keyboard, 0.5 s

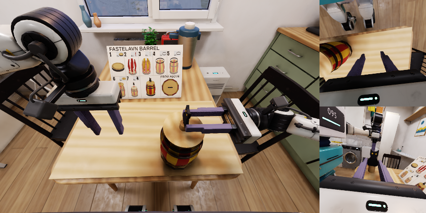R 82 284 197, -100 -1 -3, -3 -1 100, 41. L -155 323 189, 0 100 0, -100 0 -3, 60. Base. Head 0 49. Camera 538, 0 75 66, 100 0 0

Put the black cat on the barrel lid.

R> d1 z17
